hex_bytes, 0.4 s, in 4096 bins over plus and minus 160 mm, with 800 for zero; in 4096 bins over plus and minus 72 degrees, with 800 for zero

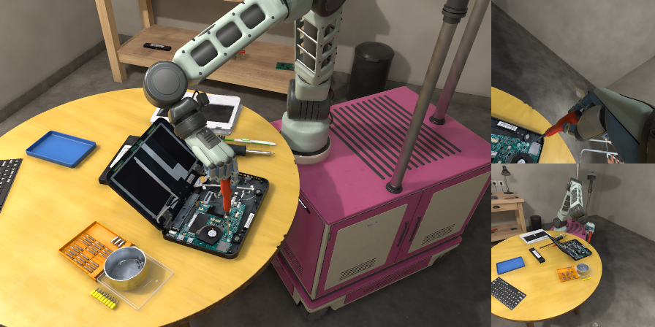R -43 564 596, 7 99 -10, 79 -12 -60, 2, tips 14 33 104, 16 62 108, 5 34 53, -8 32 49, -18 32 45. Camera 1523, 0 66 75, 100 0 0

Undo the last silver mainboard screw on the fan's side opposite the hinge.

8458286C5832775C7AFFF80080080080080080080A807814800800800800800800
